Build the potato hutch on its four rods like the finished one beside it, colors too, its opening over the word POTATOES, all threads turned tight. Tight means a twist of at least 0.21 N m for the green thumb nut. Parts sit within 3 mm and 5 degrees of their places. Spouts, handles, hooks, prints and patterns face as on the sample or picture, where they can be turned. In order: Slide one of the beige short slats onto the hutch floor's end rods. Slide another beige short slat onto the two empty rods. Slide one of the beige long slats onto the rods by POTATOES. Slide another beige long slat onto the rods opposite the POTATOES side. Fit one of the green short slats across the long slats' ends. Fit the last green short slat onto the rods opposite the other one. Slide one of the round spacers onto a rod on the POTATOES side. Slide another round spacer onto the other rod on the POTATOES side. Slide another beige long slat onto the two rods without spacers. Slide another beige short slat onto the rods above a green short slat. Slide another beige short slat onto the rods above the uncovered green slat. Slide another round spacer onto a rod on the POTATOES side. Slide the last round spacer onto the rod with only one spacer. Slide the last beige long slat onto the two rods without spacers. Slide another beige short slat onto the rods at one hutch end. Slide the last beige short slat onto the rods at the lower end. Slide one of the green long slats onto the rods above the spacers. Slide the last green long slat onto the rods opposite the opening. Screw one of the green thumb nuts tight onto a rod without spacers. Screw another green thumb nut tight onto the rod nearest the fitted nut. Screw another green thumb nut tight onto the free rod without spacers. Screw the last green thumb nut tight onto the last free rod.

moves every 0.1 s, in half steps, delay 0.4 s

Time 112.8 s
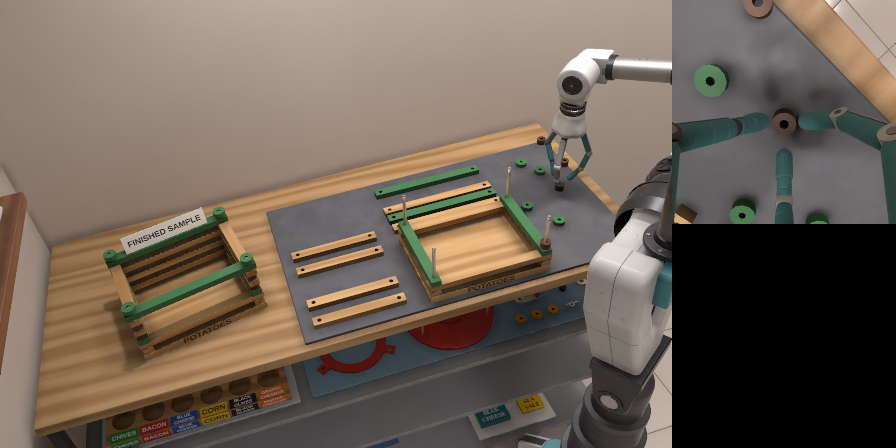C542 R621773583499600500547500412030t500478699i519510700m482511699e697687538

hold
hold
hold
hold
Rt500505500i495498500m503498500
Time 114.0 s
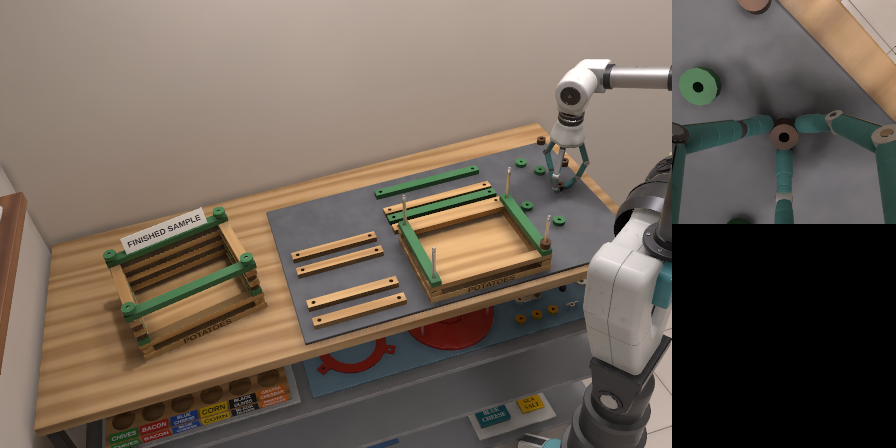C542 R621779583499600500547500412022t500483700i514509700m484509699e697688539

R501488496t500510496i487492495m512493495
R501470496
R493442489i487492495
R478418477m511494496
R458404462
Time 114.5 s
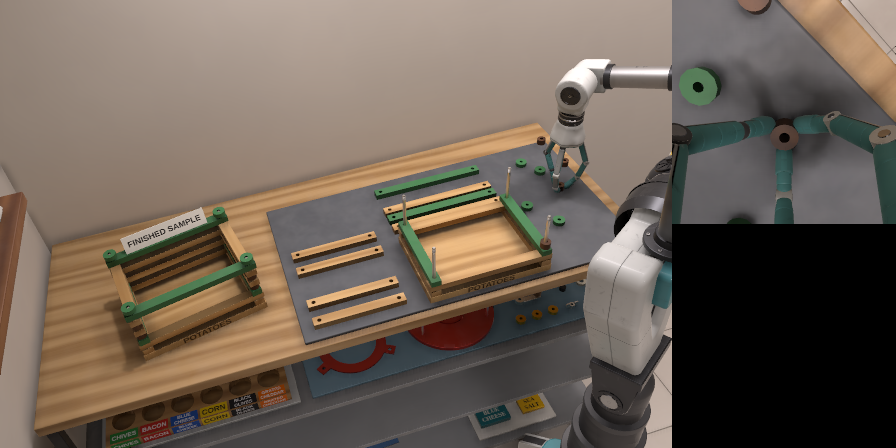C542 R621779583499600500547500412018t500485699i513508700m486508699e697688539

R441402445
R430404433
R424406426
R422406426
R421406425
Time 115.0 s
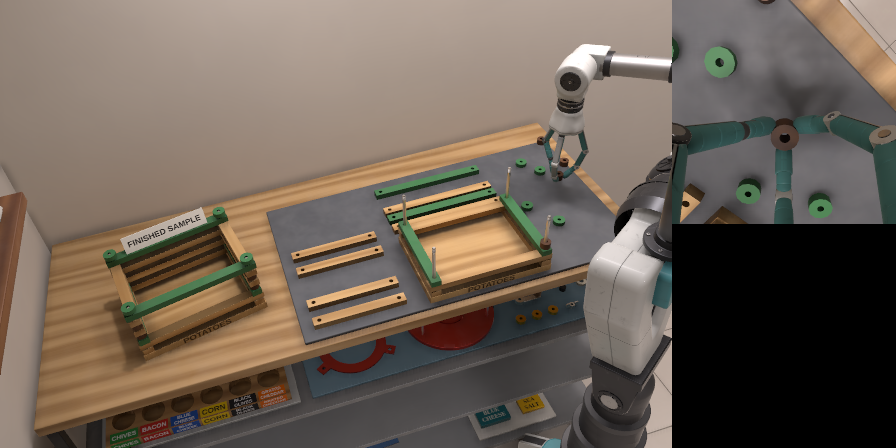C542 R617766580499600500547501412018t500485699i513508700m486508699e697687539

R421406425e428524549
R421408423e414518550
R418422420m512495496e402512550
R410446413e396510548
R403472408e398496542
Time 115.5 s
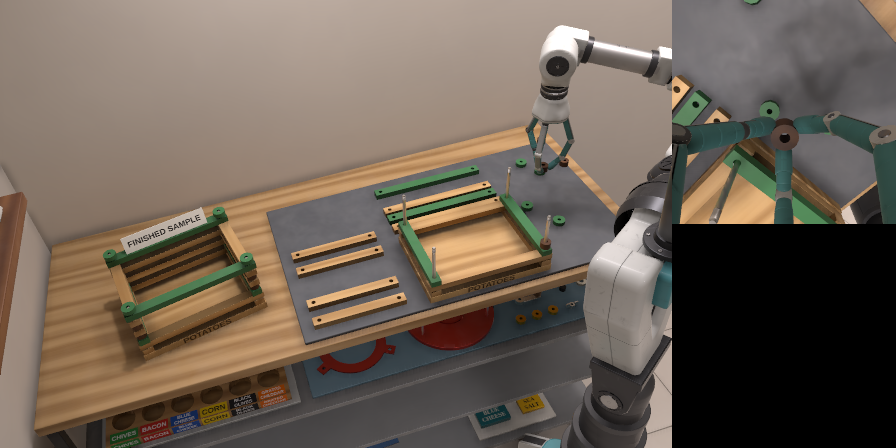C542 R601746565499600500547501412018t500485699i513508700m486508699e688692546

R399488402e396482537
R399494402e396466531
R397496402e393458526
R397496402e393452519
R399498402e385458512
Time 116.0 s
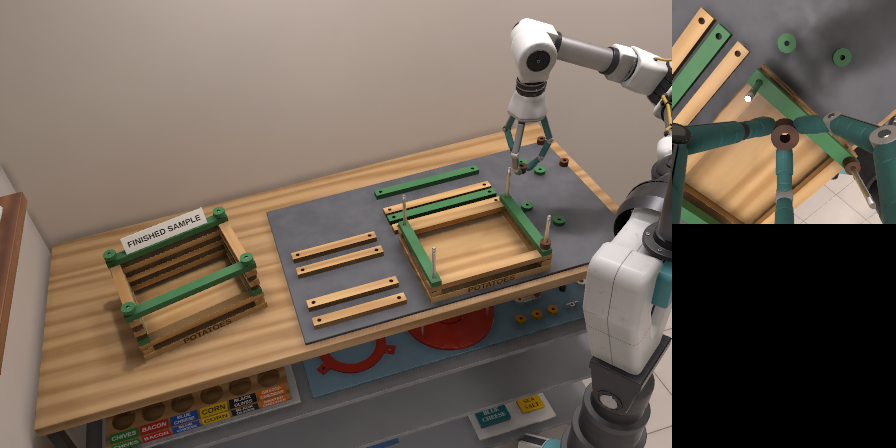C542 R582734548500600500547500412018t500485699i513508700m486509699e666695557

R399498401e380458504
R399498401e376460496
R397498402e372470491
R397498402e370482484
R399500402e373488476
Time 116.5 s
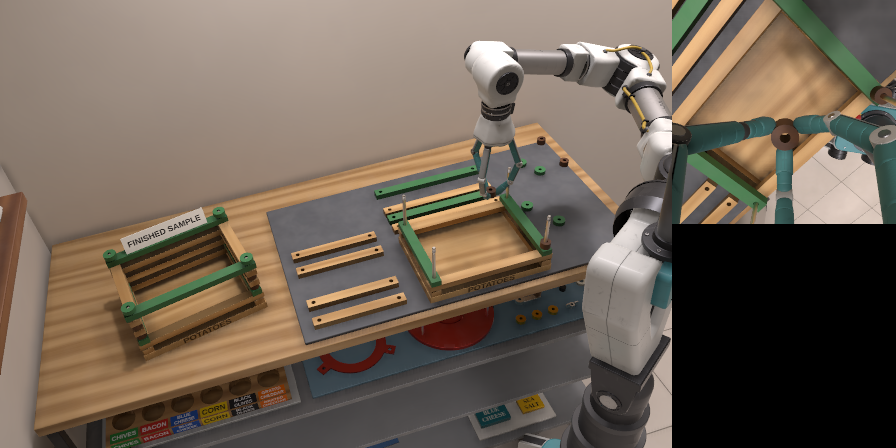C542 R561734528500600500547500412018t500485699i513508700m486509699e641686562

R400498405
R413504412
R430512428
R453516454
R475510474
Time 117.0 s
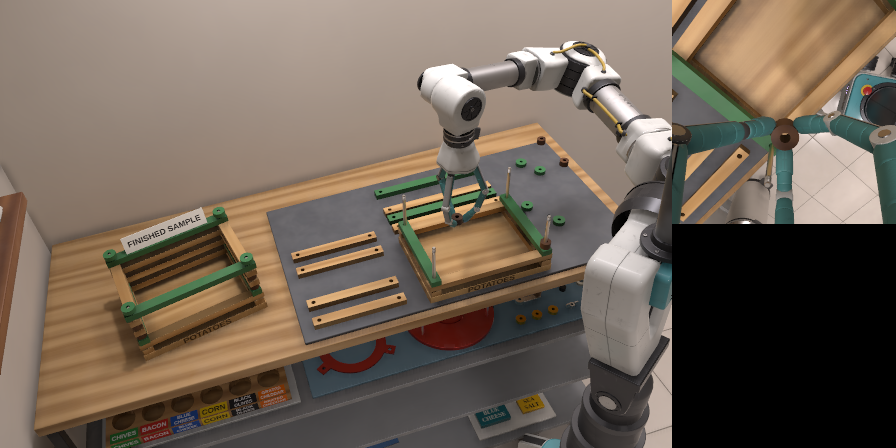C542 R539734508500600500547500412018t500485699i513508700m486509699e612680560

hold
hold
hold
hold
hold
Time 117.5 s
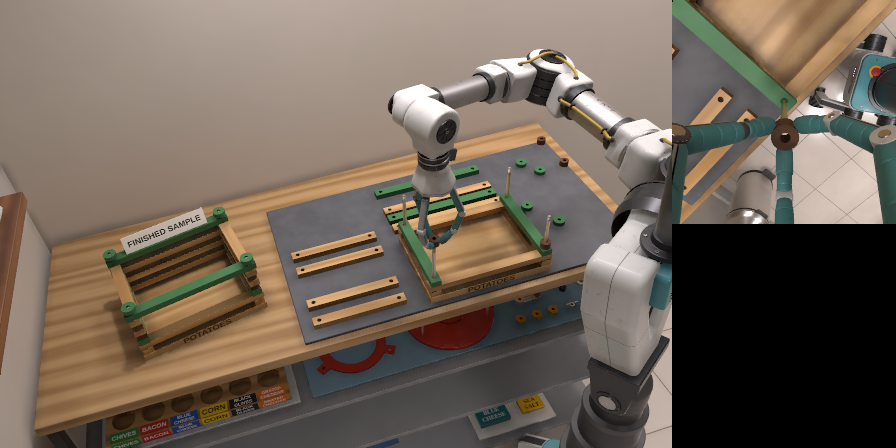C542 R527736497500600500547500411018t500485699i513508700m486509699e594679553

Rt500508498m512495496
R501500498
hold
hold
R501498496
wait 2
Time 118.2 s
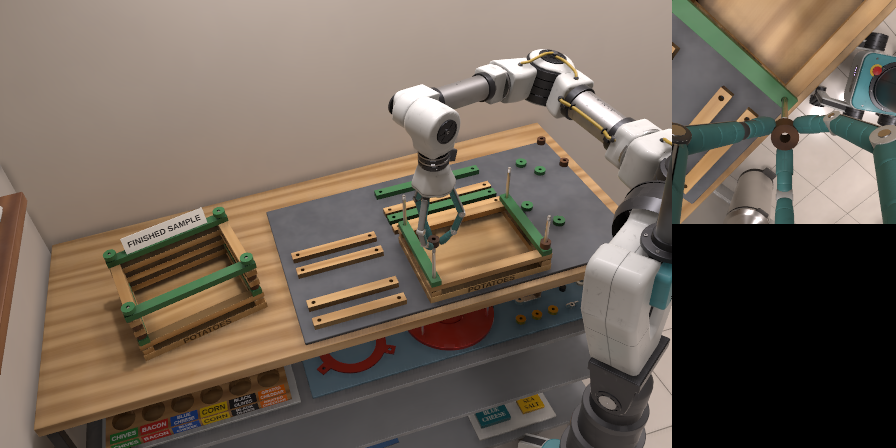C542 R527736497499600500547500412018t500485699i513508700m486509699e594679553

R499504497501500498500
R499512497501500496500
R499516497
R499518497
R499526496
R501538496
R501558496
